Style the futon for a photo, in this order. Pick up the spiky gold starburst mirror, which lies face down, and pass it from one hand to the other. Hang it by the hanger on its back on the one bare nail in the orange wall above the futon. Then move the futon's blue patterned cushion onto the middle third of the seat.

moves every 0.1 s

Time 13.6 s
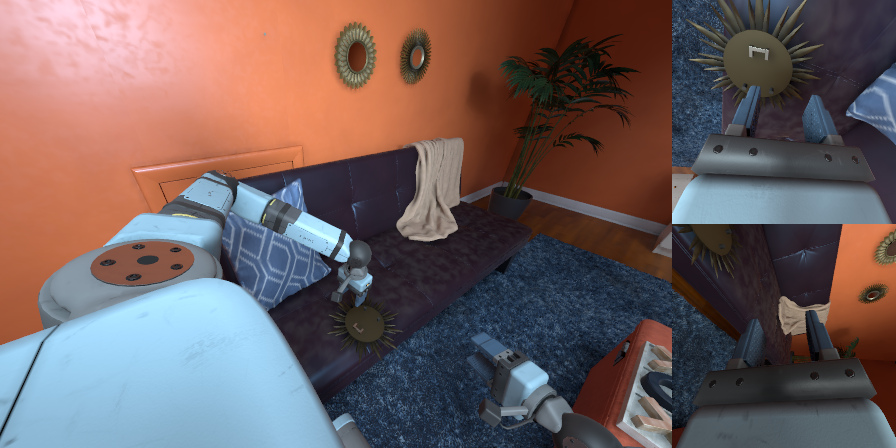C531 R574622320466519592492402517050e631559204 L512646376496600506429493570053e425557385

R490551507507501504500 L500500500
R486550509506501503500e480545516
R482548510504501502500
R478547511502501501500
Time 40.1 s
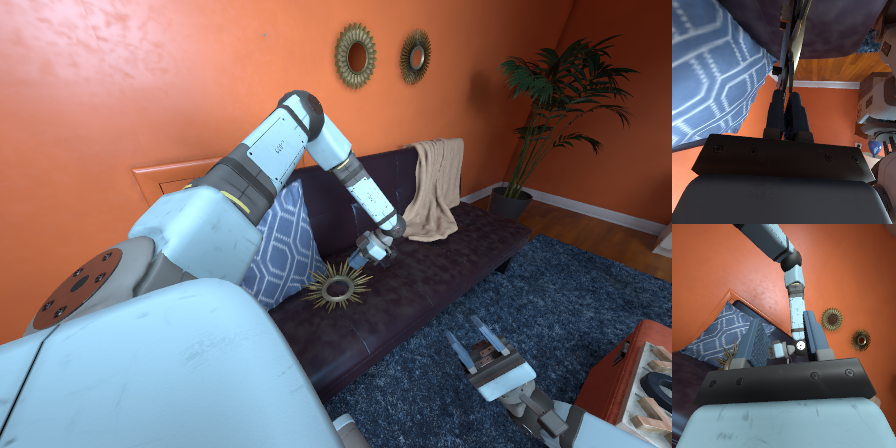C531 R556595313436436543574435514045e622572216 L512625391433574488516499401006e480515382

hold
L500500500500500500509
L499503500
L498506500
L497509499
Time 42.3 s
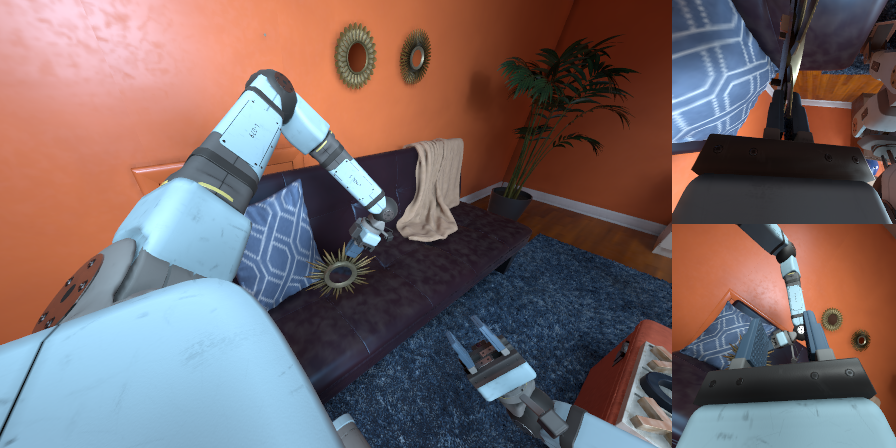C531 R556595313436436543574435514045e622572216 L510615394449586494521506402006e466506382

L498478510508496487500e458488497
L497478510508496487500e457491496
L497478510508497486500e459492494
L498477510508497486500e460493493
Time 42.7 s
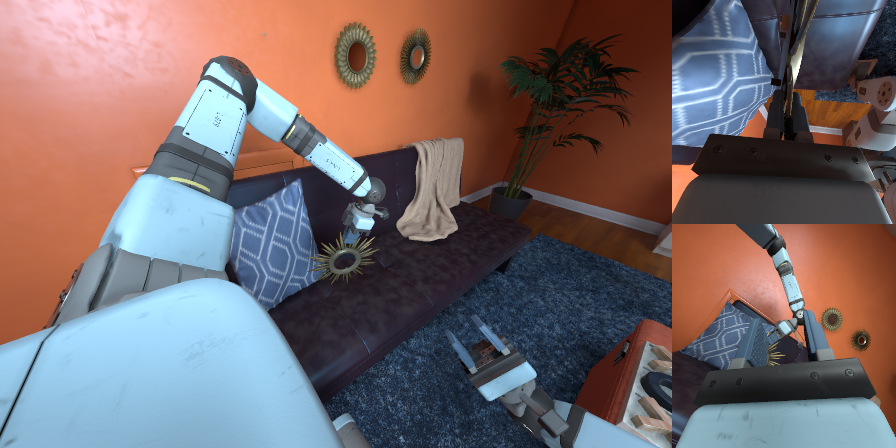C531 R556595313436436543575435514045e622572216 L509605399469595503528512405006e447501380

L498477510507496487500e461496493
L497478510507496487500e461500493
L498478510508496486500e460501491
L498477510509497486500
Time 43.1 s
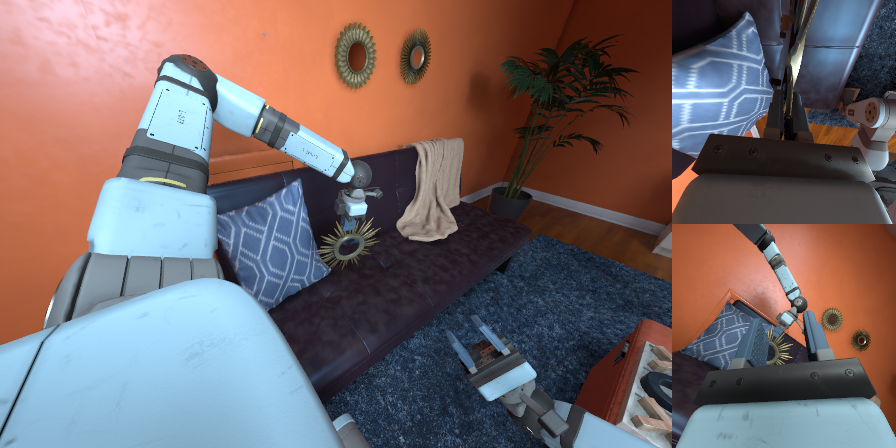C531 R556595313436436543574435514045e622572216 L508596403490599514537516408006e430501377

L498476510508497486500
L498476510508496486500
L497477511508496486500
L498476510508497486500
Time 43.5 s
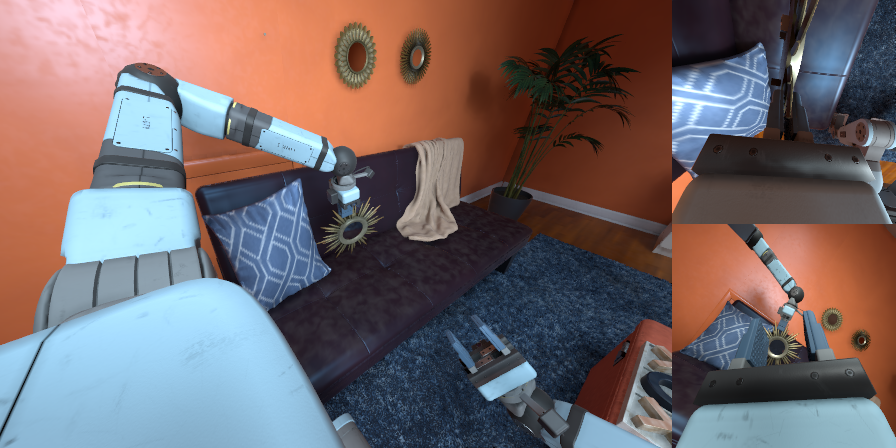C531 R556595313436436543574435514045e622572216 L507585408511596526545518413006e413504373

L498476511508497486500
L498476510508497486500
L497476510508496486500
L497475510509496486500
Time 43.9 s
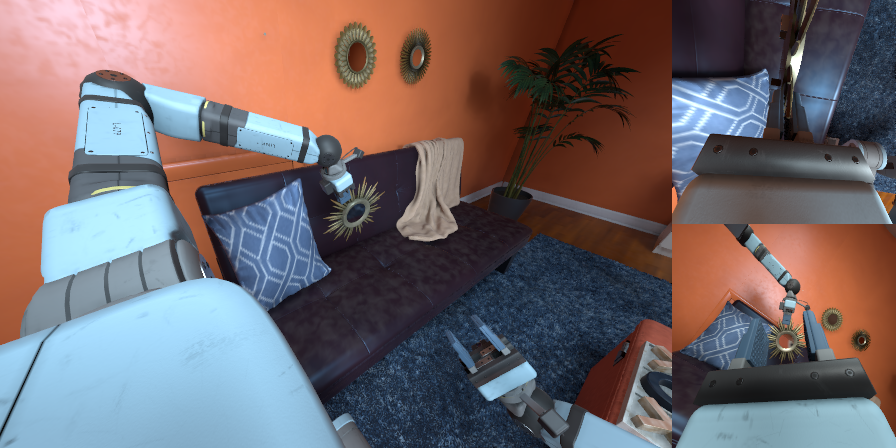C531 R556595313436436543574435514045e622572216 L506575413529588538554517418006e401507367

L497475510509497486500
L497475511508497486500
L497475511508496486500
L497475510509496486500
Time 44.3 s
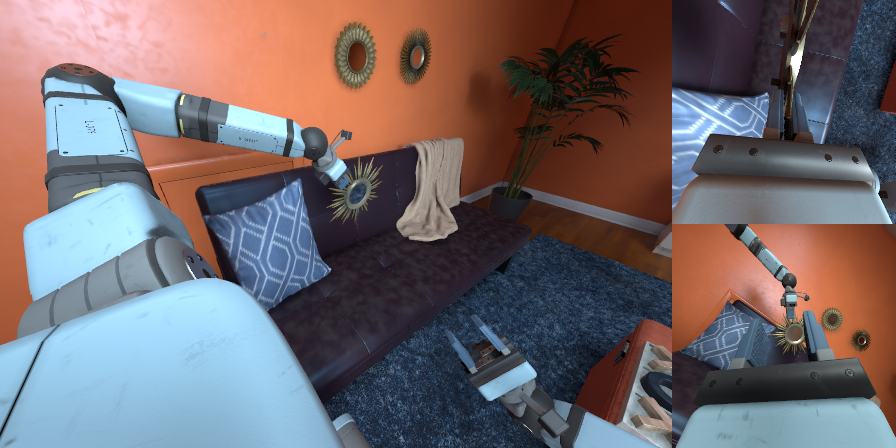C531 R556595313436436543574435514045e622572216 L505564418545574550562515423006e394506361

L497476509508497487500
L498485505505498492500e492496492
L499495502
L500499500501500499500
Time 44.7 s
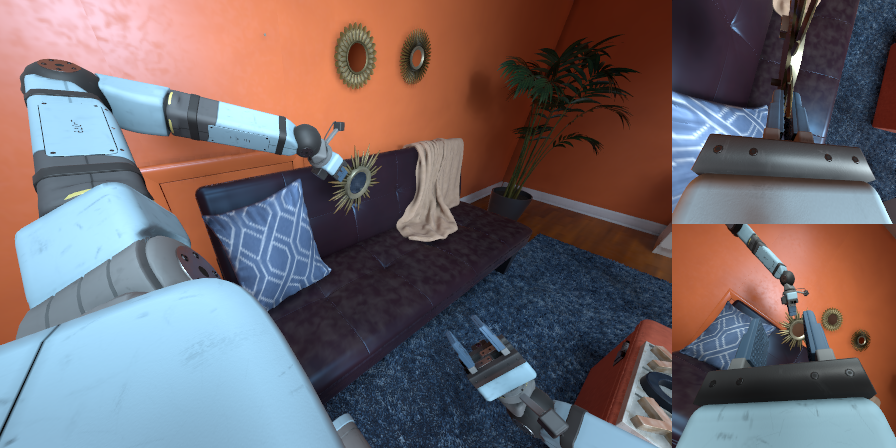C531 R556595313436436543575435514045e622572216 L504560420550567555565513425006e391505358

hold
hold
L500499500501500499500
hold
R500498500 L500497500
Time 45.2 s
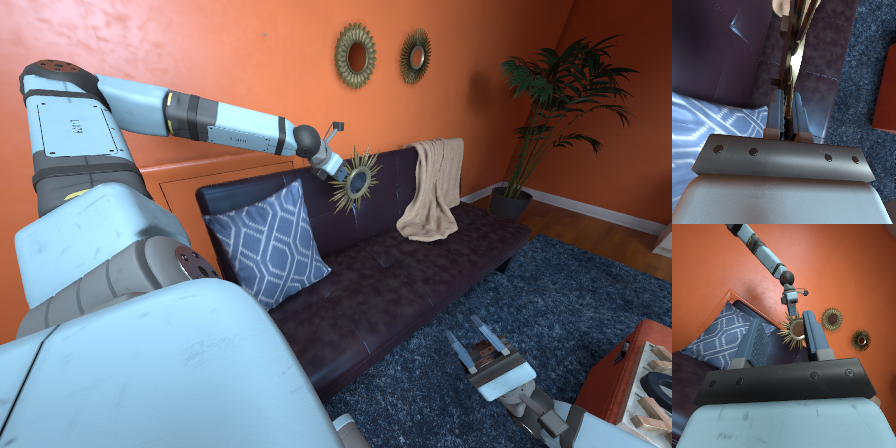C531 R556595313436436543574435514045e622572216 L504560420551566555565513425006e391505358

R500493500e500493500 L500492500e500493499
R500487500e500486501 L500486500e500486500
R500481500e500481500 L500480499e499481500
R500476500e501478499 L500475499e499479499
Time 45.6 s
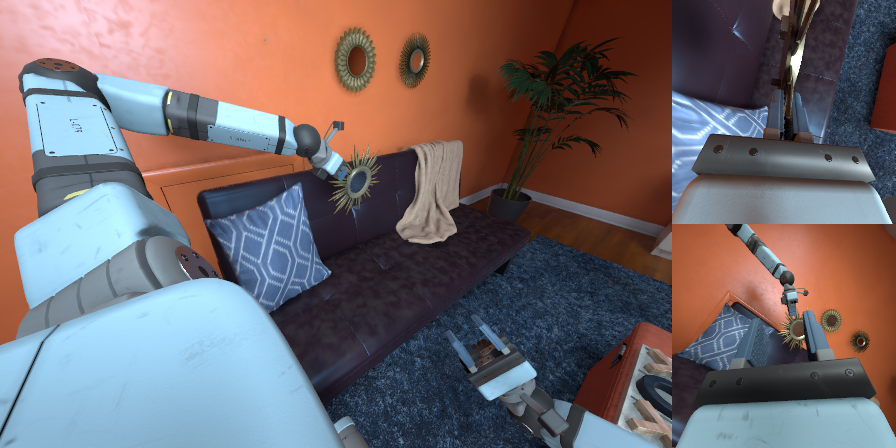C531 R556595313436436543575435514045e622571216 L504559420551566555565513425006e391503358

R500473499e502476499 L499472500e499478498
R500476499e501478500 L499475500e499479498
R500482500e500481500 L500480500e500481500
R500483500e499482501 L500481500e500481500
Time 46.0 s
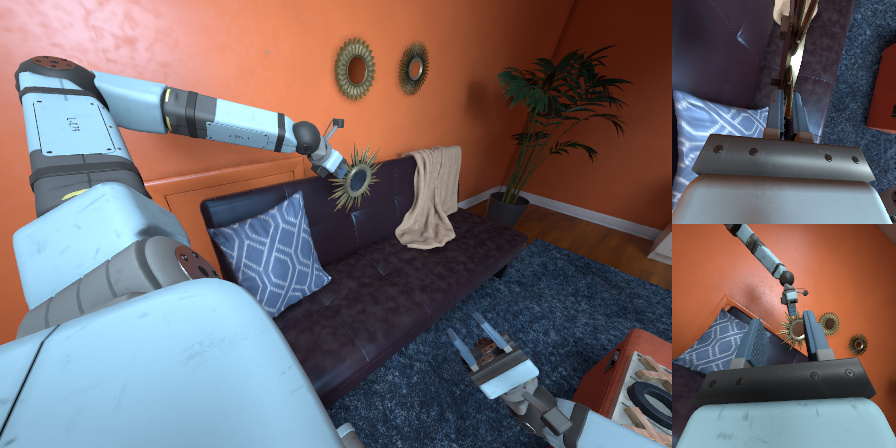C531 R556593313436436543574435514045e623571215 L504558420551566555565513425006e390504357

R500481500e500481500 L500480500e499481500
R500478500e500480500 L500477500e499480500
R500478500e500479500 L500477500e499479500
R500478500e500478500 L500477500e499478499
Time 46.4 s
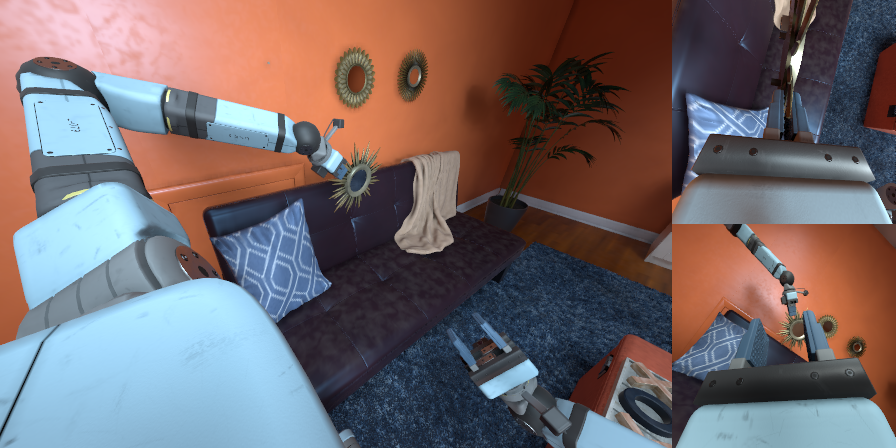C531 R556593313436436543575435514045e623571215 L504558420551566555565513425006e390504357

R500479500e500479500 L500478500e500479499
R500481500e500480500 L500479500e499481500
R500483500e499481501 L500482500e499482501
R500488499e498485501 L500487499e500484501
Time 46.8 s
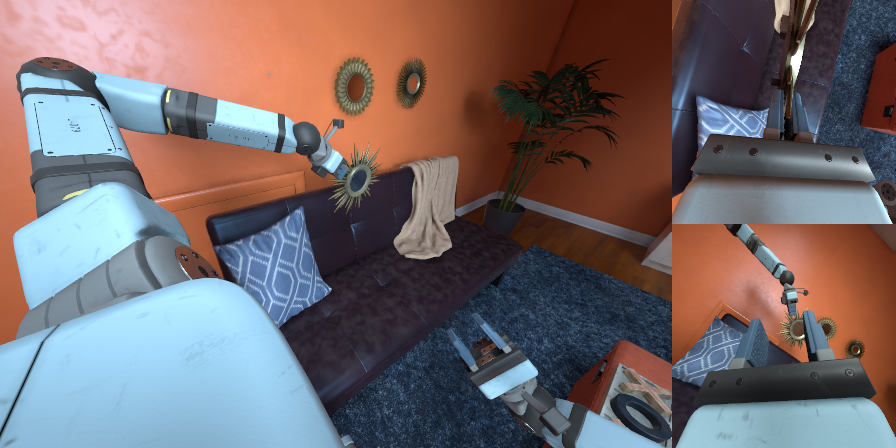C531 R556594313436436543574435514045e623572216 L504558420551566555565513425006e391504357

R500495499e499493501 L500494499e500492501
R500499500 Le500499500
hold
hold
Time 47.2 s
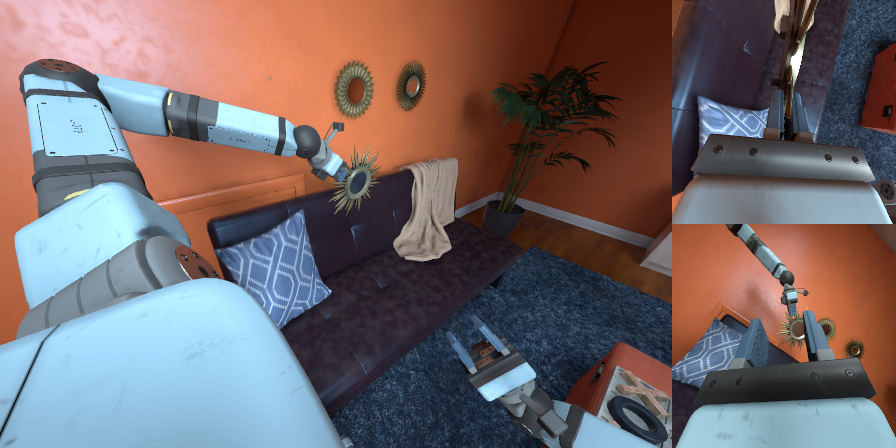C531 R556595313436436543575435514045e622572216 L504560419551566555565513425006e391504357

hold
L495493507502500497500
L489488515504499494500
L482482524505498490500
